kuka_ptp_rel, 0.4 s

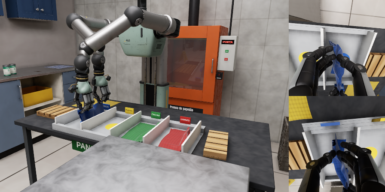R joints 98 6 -120 98 -60 4 82, 466 -1 107, 0 0 -100, -15 99 0, 0, tips 0 -10 144, 23 18 147, 0 6 144, -23 18 147. L joints 101 0 -141 65 -41 30 -96, 641 52 109, 1 -7 -100, 15 -99 7, 0, tips 0 8 144, 23 -18 147, 0 -10 144, -23 -18 147. Torso joints 816. Base. Camera 1359 950 460, -79 -56 -25, -58 81 1

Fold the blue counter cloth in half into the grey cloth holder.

R: PTP_REL {A1 -1.23, A2 -2.41, A3 -0.12, A4 -4.23, A5 0.14, A6 0.87, A7 -1.27}
L: PTP_REL {A1 -1.22, A2 -1.39, A3 -0.99, A4 -4.49, A5 -0.02, A6 2.49, A7 -1.39}
